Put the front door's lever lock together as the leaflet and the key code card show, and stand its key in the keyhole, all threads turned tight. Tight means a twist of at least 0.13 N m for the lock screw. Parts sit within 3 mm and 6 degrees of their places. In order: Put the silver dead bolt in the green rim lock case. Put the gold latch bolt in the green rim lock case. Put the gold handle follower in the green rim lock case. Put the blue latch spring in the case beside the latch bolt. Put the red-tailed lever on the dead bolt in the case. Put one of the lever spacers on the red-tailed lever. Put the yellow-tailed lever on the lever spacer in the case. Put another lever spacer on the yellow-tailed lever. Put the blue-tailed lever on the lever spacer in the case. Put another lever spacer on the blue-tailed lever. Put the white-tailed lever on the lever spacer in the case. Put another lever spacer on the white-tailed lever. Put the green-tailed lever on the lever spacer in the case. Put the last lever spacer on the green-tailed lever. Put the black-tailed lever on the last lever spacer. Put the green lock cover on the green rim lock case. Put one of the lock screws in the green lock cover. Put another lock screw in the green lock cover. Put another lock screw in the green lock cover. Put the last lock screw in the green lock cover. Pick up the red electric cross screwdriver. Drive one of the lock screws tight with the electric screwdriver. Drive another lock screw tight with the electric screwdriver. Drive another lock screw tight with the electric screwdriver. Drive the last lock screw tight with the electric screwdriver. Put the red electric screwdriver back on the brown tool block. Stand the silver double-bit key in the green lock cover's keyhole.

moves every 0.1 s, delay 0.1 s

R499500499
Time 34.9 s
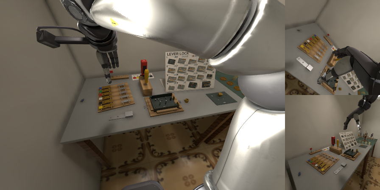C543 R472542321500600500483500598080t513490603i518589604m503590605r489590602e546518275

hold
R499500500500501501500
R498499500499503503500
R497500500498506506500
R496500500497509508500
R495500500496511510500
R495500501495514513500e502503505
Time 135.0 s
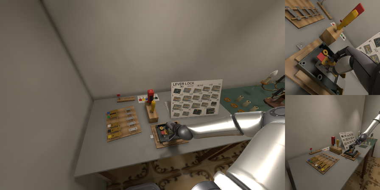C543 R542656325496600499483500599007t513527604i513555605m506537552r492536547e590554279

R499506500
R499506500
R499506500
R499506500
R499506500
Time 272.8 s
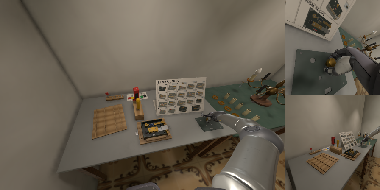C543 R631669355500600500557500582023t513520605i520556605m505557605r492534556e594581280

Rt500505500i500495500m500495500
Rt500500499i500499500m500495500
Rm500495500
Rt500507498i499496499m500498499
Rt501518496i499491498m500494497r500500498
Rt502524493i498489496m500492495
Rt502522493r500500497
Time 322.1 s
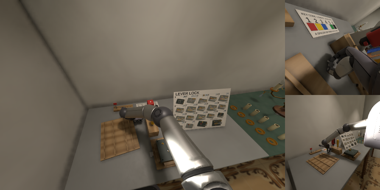C543 R491671354500600500593500538000t515531590i516543592m505538554r492536548e521588307

R493482458500503500500
R491487449500503500500
R491493444500504500500
R491495443500504500500
R491497443500505499500
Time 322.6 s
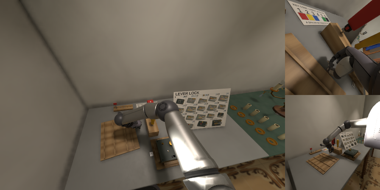C543 R488666335500600500594500534000t515531590i516543592m505538554r492536548e525580308

R491497443500505499500
R490498443499506500500
R490498443499506500500
R490498443499506500500
R491498443500505500500
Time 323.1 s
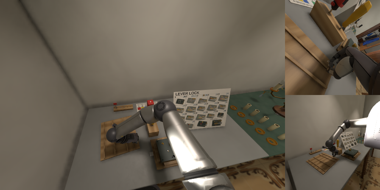C543 R484665310500600500597500526000t515531590i516543592m505538554r492536548e522578308

R491498442500505500500
R491498442500505500500
R491500443499504499500
R491504445499504499500e479518491
R492510454
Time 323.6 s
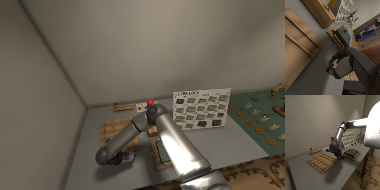C543 R480664285500600500598500519000t515531590i516543592m505538554r492536548e514581306

R494513466500502500500
R497511481
R499506491
hold
hold
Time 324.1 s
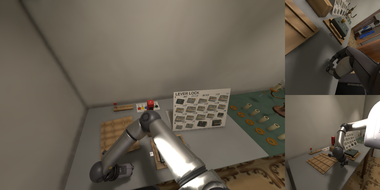C543 R478668274501600500599499517000t515531590i516543592m505538554r492536548e508588302

hold
R500504500
R500508500
R500511500
R499511500
R499510500
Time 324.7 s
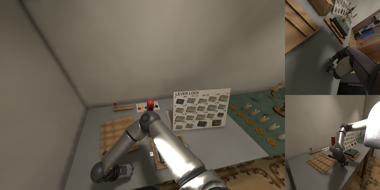C543 R479671274501600500599499517000t515531590i516543592m505538554r492536548e507590302

R500508499
R500505500
R500503500
hold
hold
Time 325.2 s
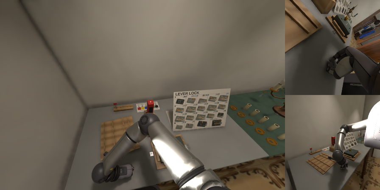C543 R478674274500600500599499517000t515531590i516543592m505538554r492536548e507592301

hold
Rt500502499i501496497
Rt500501500i500499499
Rt500499500i500501500
Rt500498500i500502500
Rt500496500i499504500
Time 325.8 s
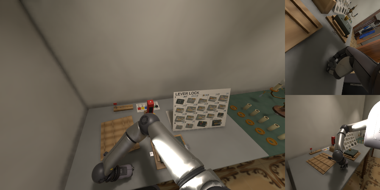C543 R478674274500600500599500517000t515531590i516543592m505538554r492536548e507592301

Rt500491500i499511500m500500502r500499502
Rt500493501i499511500r500499504
Rt500497500i499508500m500498504r500498505
Rm500500505r500499505
Rm500500505r500499504
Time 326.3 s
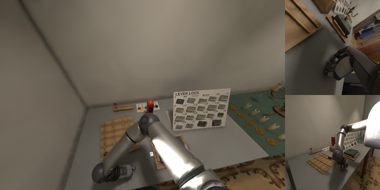C543 R478674274500600500599500517010t514523591i515554591m505537556r492535551e507592301

Rm500500504
R500496499
R500492499
R500487500m500500501
R500484501500501500500
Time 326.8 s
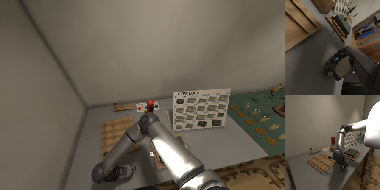C543 R478673274500600500599500517009t514524590i514555592m505537562r492534555e507591301

R500481504500510500500
R500480507499520500500
R500483514499530500500
R499489518500536500500
R499494521500539500500
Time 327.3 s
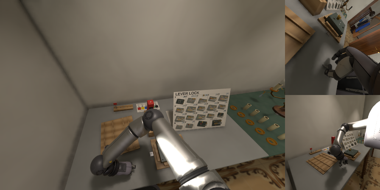C543 R478666276500600500600500497009t514524590i514555592m505537562r492534555e512587304

R499497521500540500500
R499499520500541500500
R499499519500541500500
R499499520500541500500
R499499520500540500500
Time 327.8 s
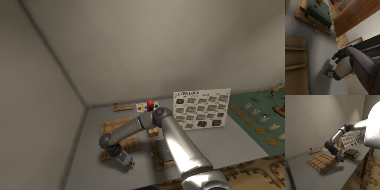C543 R478664284500600500584500446009t514524590i514555592m505537562r492534555e522589307

R499500521500540500500
R500500522500539500500
R499500523500535500500
R499500522500529500500
R499501515500518500500
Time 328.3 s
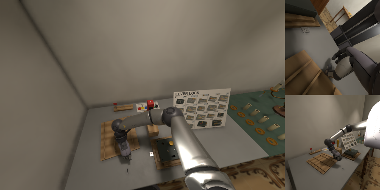C543 R478664294500600499538500407009t514524590i514555592m505537562r492534555e533590308

hold
R500500502
hold
hold
B497501500
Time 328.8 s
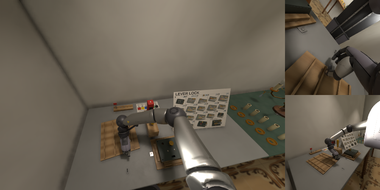C543 R478665299500600499517499402009t514524590i514555592m505537562r492534555e536590308

B486502500
R499499498 B472505499
B458507499
B449509499
B443509499
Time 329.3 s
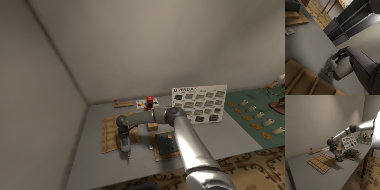C543 R478665298500600499518499402009t514524590i514555592m505537562r492534555e536590307

B443510499
B446509499
B454508499
B465506499
B479503500
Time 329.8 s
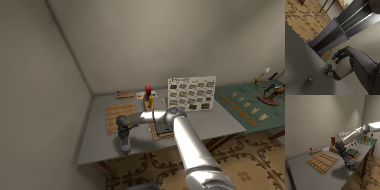C543 R478664299500600500518500402009t514524590i514555592m505537562r492534555e536591312

hold
hold
hold
hold
hold
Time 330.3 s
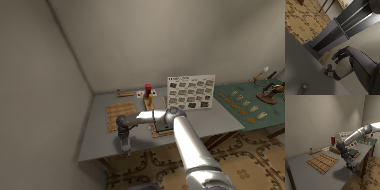C543 R478665298500600499518499402009t514524590i514555592m505537562r492534555e536590307

hold
hold
hold
R499498507500508500500
R499497514500517500500
